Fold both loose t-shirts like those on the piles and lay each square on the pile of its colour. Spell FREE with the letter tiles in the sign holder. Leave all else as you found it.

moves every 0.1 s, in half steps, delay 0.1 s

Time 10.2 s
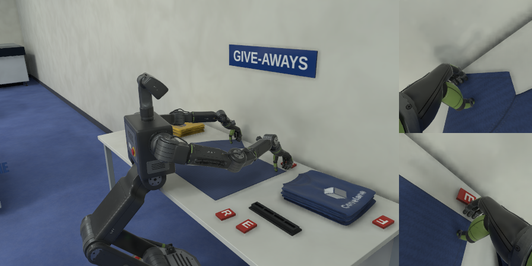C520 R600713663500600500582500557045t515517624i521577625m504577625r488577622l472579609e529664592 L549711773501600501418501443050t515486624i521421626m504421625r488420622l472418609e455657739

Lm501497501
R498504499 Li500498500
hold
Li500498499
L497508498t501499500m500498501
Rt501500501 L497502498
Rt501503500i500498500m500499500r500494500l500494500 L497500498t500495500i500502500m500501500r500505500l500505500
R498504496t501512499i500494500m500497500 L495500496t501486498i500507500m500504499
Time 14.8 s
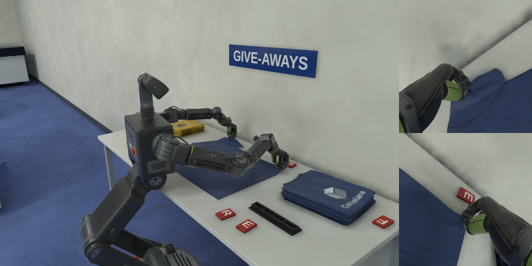C520 R595709660502600501582498557000t517548620i522559626m505555624r488550622l472552609e530667583 L542703769502600501418502443000t516448619i523441625m503443624r488447621l473445610e445654745

R493478492 L483458490501500498500
R492478491501500498500 L481460489501500498500l500501500
R490478490501500498500 L478462486501500498500m501511495
R488480489502500497500 L473460483501500498500
R487480488 L473460480501500498500
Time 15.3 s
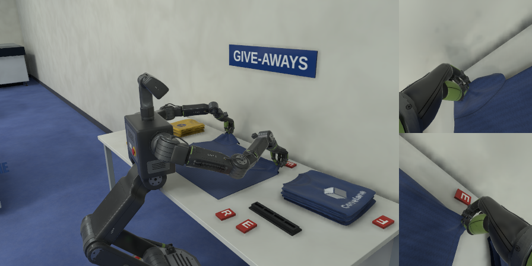C520 R594704658504600502582495557000t517548620i522559626m505555624r488550622l472551609e531666579 L537693766504600503418505443000t517448619i524441625m503444624r488447621l473446610e438650748

R486482485 L470464480501500498500i495526488
R485482487501500498500 L468468479501500498500
R483484485 L469472477501500498500
R482486487501500498500 L468474476501500498500
R484490488 L468478476501500498500t506472481
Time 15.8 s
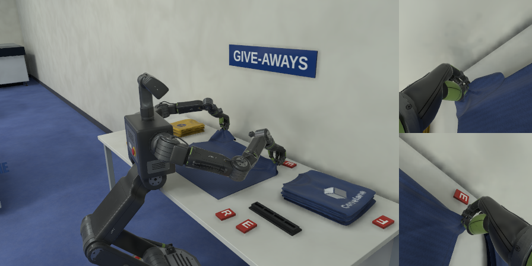C520 R590700655506600503582493557000t517548620i522559626m505555624r488550622l472551609e531666573 L529685761506600504418507443000t516448619i523441626m503445624r488447621l473446610e430648751

R484490488504500498500 L466482475501500498500r500501500
R485490487 L465484474m502510495
R483492485501500498500 L463484476501500498500
R482492487 L463484473
R483494485501500498500e495510486 L461488472501500498500
